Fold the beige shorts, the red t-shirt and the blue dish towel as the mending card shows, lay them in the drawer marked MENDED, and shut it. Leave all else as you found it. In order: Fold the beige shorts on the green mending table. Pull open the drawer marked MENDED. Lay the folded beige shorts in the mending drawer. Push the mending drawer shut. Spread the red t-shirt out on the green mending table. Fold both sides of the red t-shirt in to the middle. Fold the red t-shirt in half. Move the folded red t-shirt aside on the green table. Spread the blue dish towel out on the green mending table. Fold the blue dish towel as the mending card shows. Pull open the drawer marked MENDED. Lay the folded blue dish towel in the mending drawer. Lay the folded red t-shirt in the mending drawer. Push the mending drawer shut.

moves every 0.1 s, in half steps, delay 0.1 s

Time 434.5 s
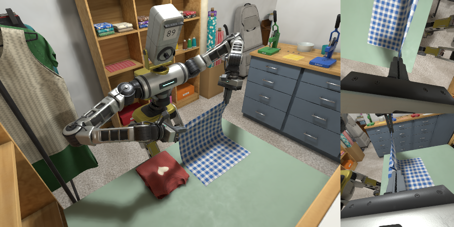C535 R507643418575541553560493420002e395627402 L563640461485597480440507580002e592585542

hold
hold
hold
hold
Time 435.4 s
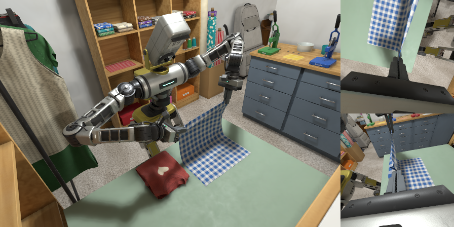C535 R507643418574541553560494420002e395627402 L564640461484597481440506580002e592585541

R523528462512500517500 L524528458513500510500e502494444
R523530462512500517500e541510478 L525530456511500508500e502496441
R522530461511500516500 L525532456511500508500
R522534461510500517500 L525536456513500510500
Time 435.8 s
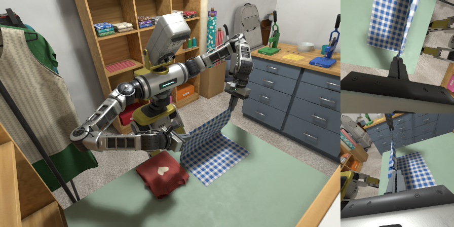C535 R512649410569545557560507421002e403630398 L569646452478597489440495580002e593584530

R524540458510500517500 L525542454511500508500
R524542455509500514500 L525546454511500508500
R522548454509498514500 L525550454511500508500
R522550454509498514500 L523554452511500508500
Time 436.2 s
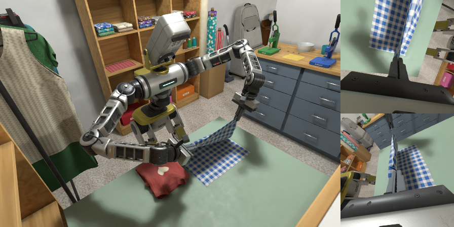C535 R517658401563548561559520422002e413633394 L574655442471596498441483579002e593588516

R522550457508500513500 L522554454510500507500
R520550460506500515500 L521552458510500507500
R516546465506498515500 L519550464510498507500
R517542468508498513500 L518550466507498508500
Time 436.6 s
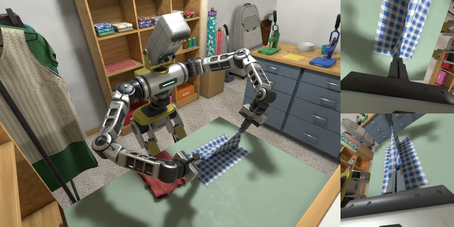C535 R522670391557551565557532425002e428637392 L579668432465593507442472577002e591599498

R514542471506498512500 L516546469506498509500
R512542474506498512500 L513544472506500509500
R510538477506498512500 L511542476507500508500
R509534482506498512500 L510540480507498508500
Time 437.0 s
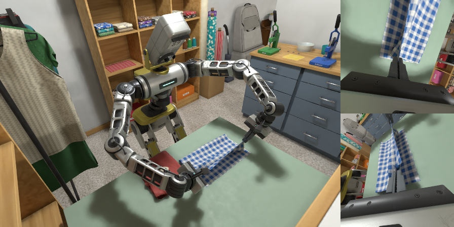C535 R524677386552552568556540427002e437639392 L582677426459591510444466575002e588607490

R506530485503498510500 L508534486505498506500
R504526488501498508500 L506530489505500504500
R502522491500498507500 L504524491503500502500
R502518494500498507500 L503522492503500502500
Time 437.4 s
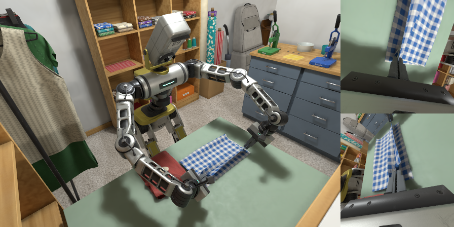C535 R526684383547554570554546429002e448640393 L583684423455588514445460573002e582617480

R502512497 L502514497
hold
hold
hold
hold
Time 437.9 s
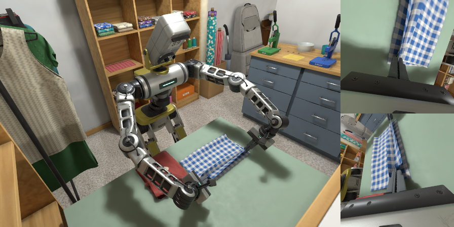C535 R526686383545555570553547429002e451640393 L584686423454588514445459573002e581619479

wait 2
R497482508499502492500 L495480506498500496500
R494464518498504483500 L490462513494500491500e533440540
R492454524498506479500 L484452518493502490500e531430548
R491454526498506479500 L482454521492502491500
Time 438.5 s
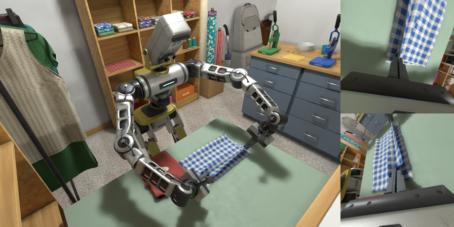C535 R525682384549553569555543428002e444640392 L583682424457590513444463574002e584613483

R490456527498506479500 L482454524492502491500
R487452528497506478500 L481450526492500491500
R483452530498506479500e435490504 L478450529494500491500
R480452533500504483500 L477450530498502493500
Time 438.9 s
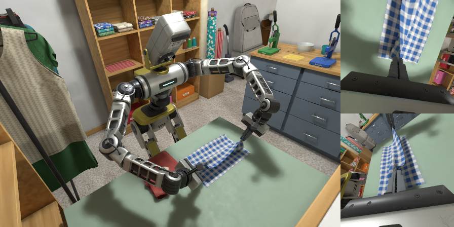C535 R523672390560546565557532425002e429641393 L579672429464593507442472576002e590601494

R478452536502502484500 L476450532498502493500
R477450538503502482500 L474450535496500495500
R474448541502504481500 L471450538496500495500e500454547
R473448542500504483500 L470448540496502492500e497454548
